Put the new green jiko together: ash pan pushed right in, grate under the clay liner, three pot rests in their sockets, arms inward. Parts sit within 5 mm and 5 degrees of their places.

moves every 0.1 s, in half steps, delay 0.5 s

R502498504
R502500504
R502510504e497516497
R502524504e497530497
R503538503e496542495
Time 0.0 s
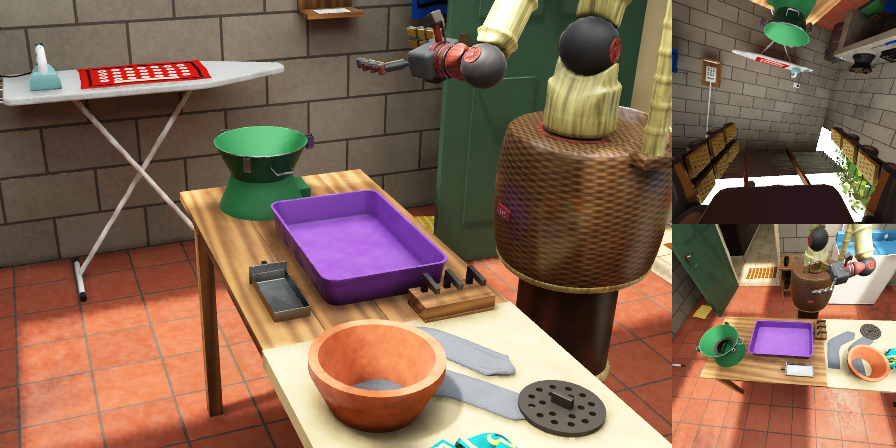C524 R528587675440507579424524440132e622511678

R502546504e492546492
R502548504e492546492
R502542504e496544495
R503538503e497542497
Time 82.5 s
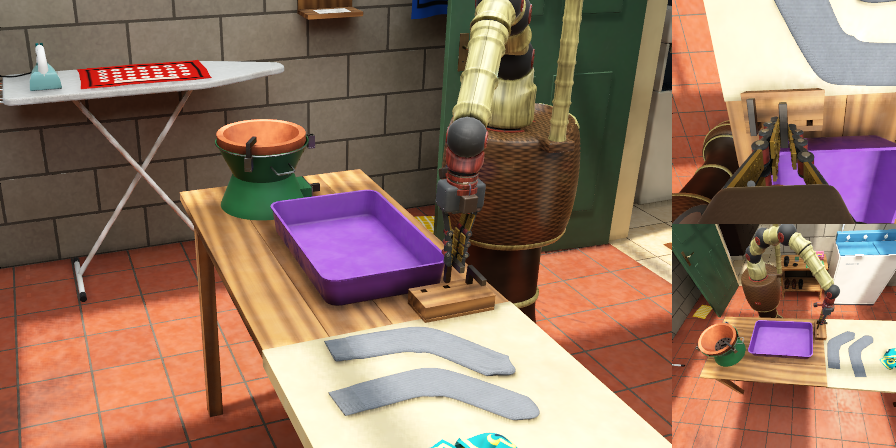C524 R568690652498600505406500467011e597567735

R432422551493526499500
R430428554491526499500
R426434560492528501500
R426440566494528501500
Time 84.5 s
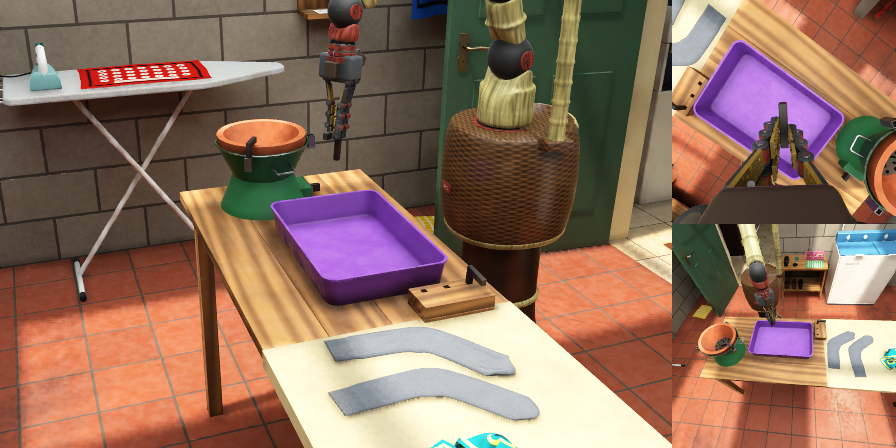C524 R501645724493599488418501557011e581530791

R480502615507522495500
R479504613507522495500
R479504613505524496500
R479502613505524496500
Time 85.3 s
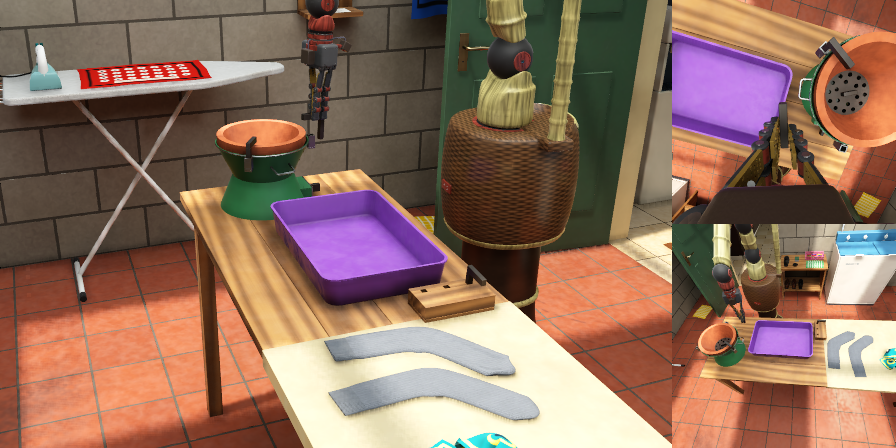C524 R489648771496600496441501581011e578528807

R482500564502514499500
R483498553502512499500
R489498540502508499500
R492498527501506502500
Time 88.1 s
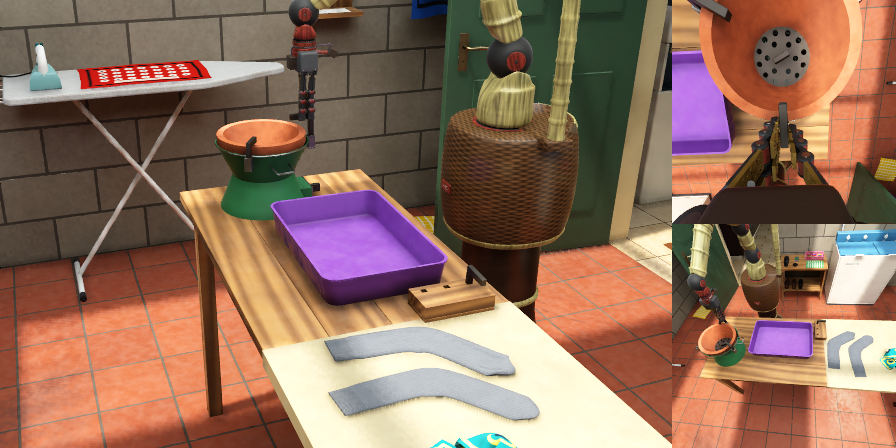C524 R481661807500600500466500594011e568532818

R502496499
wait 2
R503510501
R503522501
R503528501
R502524499500500500519
R502512499
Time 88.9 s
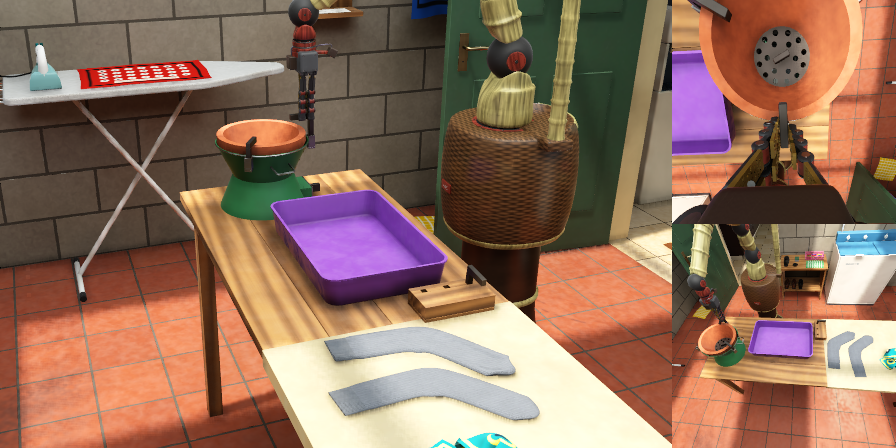C524 R481661807501600500466500594011e568532818

hold
R503496501
hold
hold
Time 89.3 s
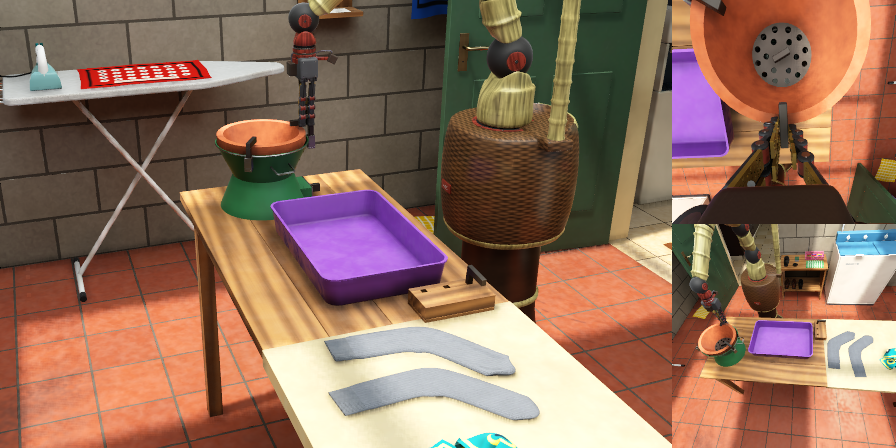C524 R481666807501600500466500594011e565534818

hold
hold
hold
hold
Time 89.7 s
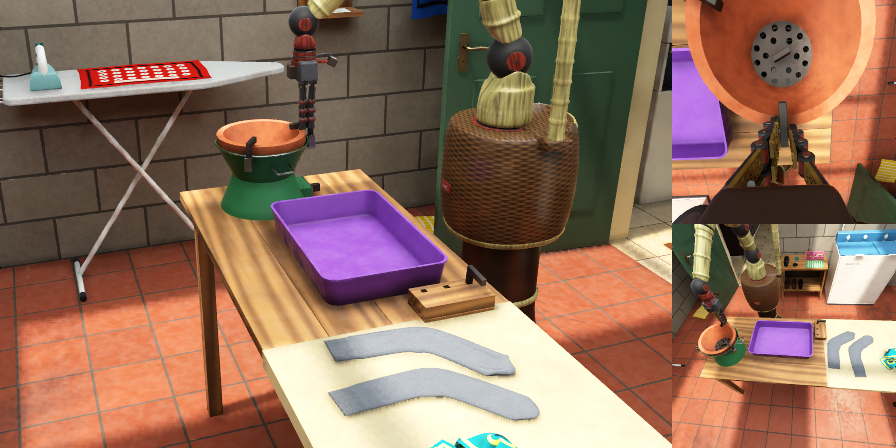C524 R481667807500600500466500594019e565534818

R503476501
R503452501
R505420496
R513408484498496501505
R525428450495488504500
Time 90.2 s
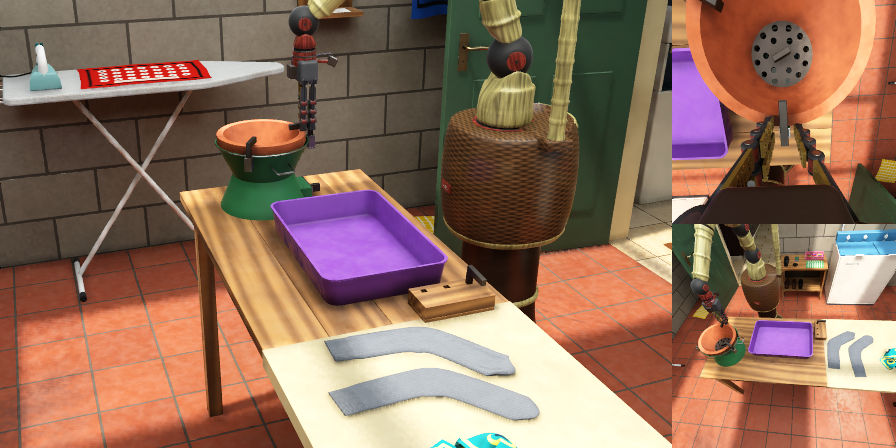C524 R481667807500600500466500594031e565534818

R534462416494480507500
R536488396493476509500
R535498389489474511500
R535504389488474512500
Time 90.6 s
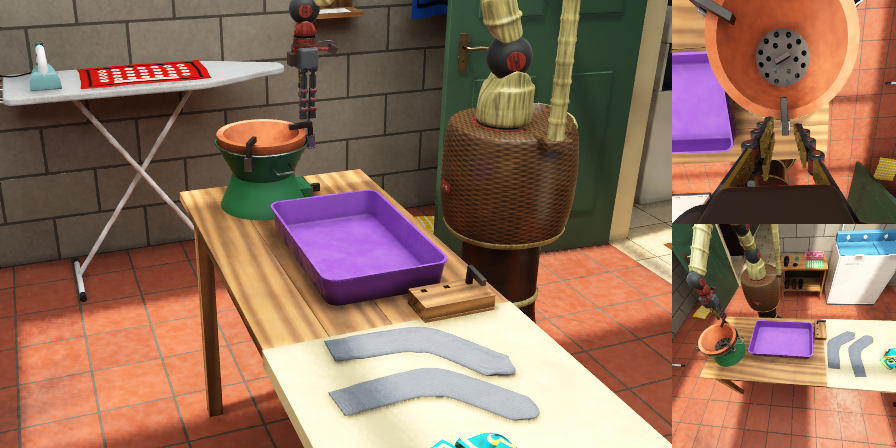C524 R482653806500600499465501594031e572529818

R534506392488474514500
R537510393491474515500
R538512395491474515500
R540516394492474512500
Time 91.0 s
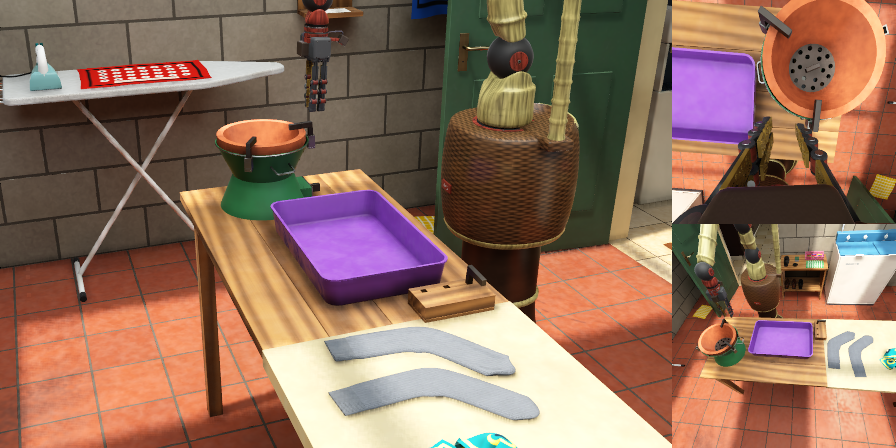C524 R489649786494600494450502587036e581526813

R538516395493474514500
R531518393490476517500
R521518391487478521500
R521520391487478521500
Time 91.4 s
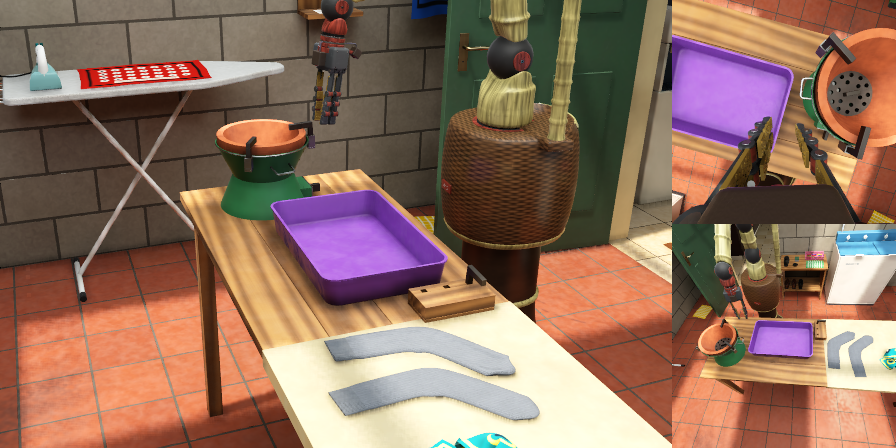C524 R496651762485598486435501576036e586525808

R524520392489476520500
R533522394493476518500
R541524398496476517500
R552526404502474514500
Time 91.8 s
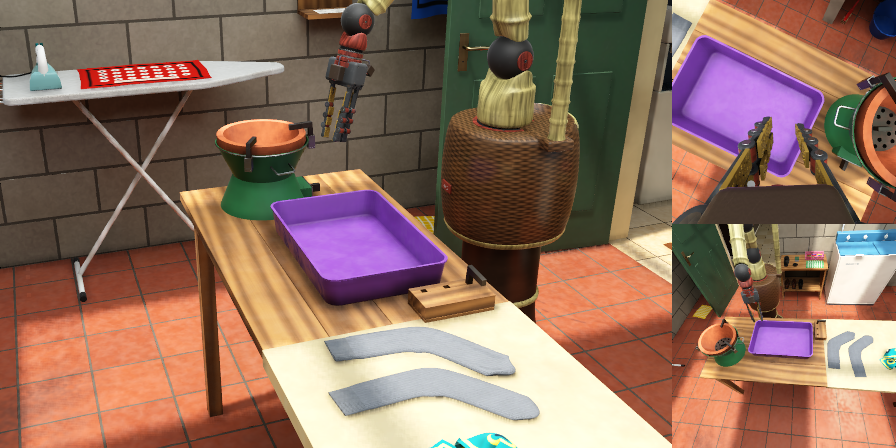C524 R502655739477595478423496563036e589526801

R561528409507474510500
R570530414511474506500
R575532420514474503500
R580530427518474501500
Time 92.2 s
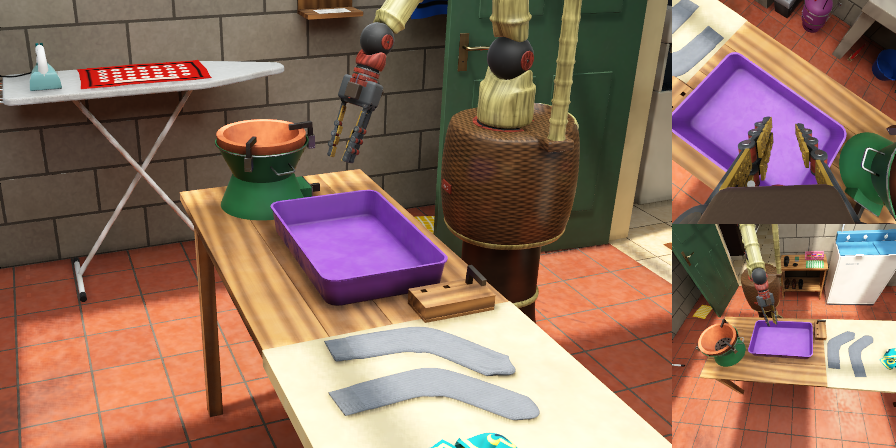C524 R509660716469590469414487550036e589529792

R585530433519474498500
R591530437519474494500
R592530441520474491500
R593530443524474490500
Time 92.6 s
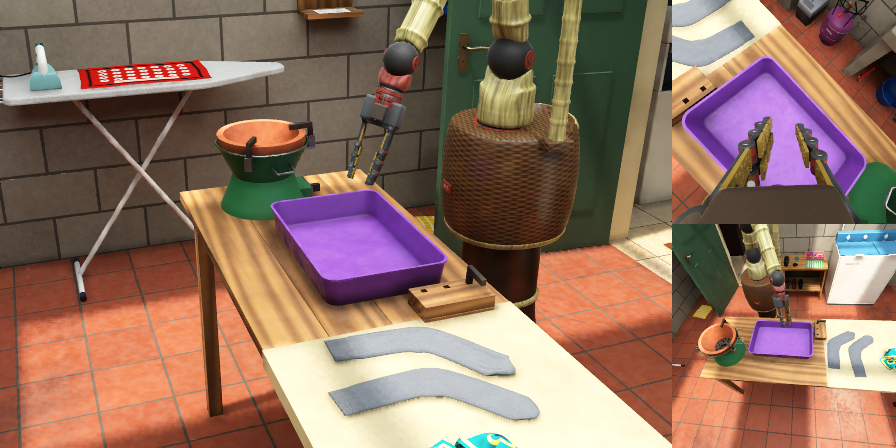C524 R522667698470591471407479531036e591534780

R595532447523474488500
R596532446522474486500
R595530447522474484500
R594528445520474485500
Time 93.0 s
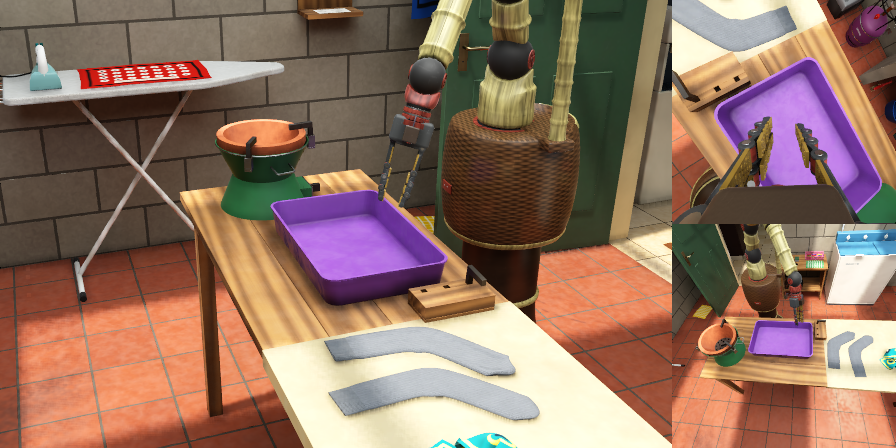C524 R541674684477595481403478510036e595539768

R589528445516474487500
R578526447512476488500
R565522453509478490500
R545516463506484493500
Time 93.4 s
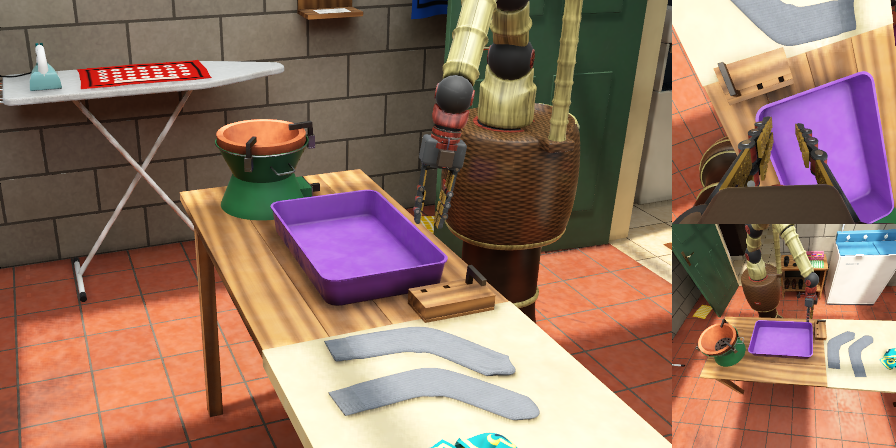C524 R561682671488599495401488488036e599548753

R528508473503490497500
R514502487
hold
hold
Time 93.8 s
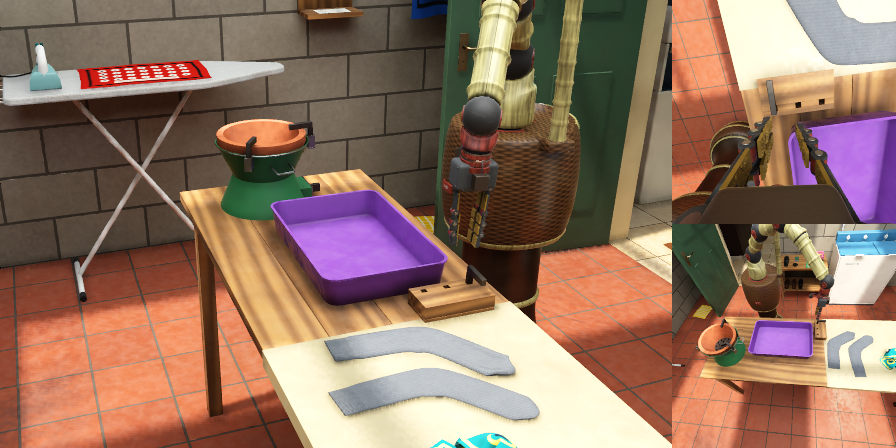C524 R578688660496600505405498470036e603559741

hold
hold
hold
hold
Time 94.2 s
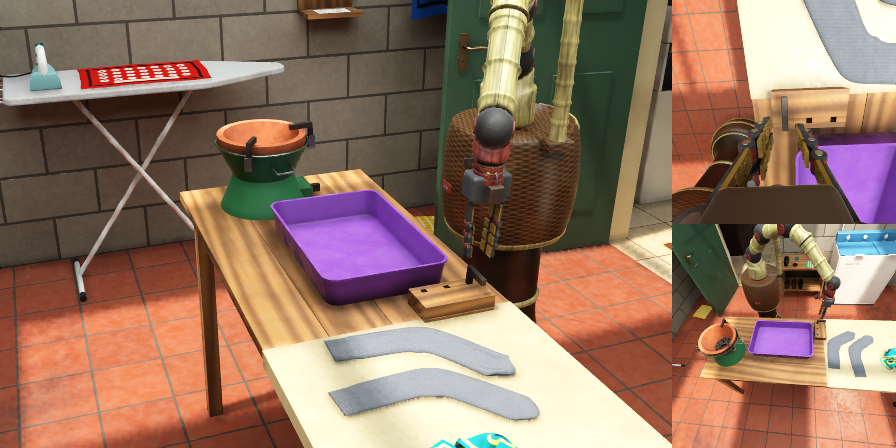C524 R582690656498600506406500466036e605562738

R499494503
hold
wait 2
R501514502
R501532502
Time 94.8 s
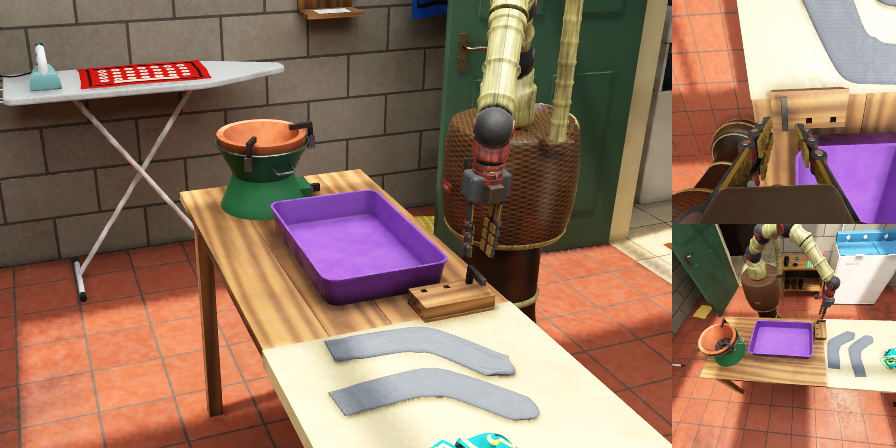C524 R581690656498600506406500466036e605562738

R499550503
R499554503497500499465
R501550506
R502534506
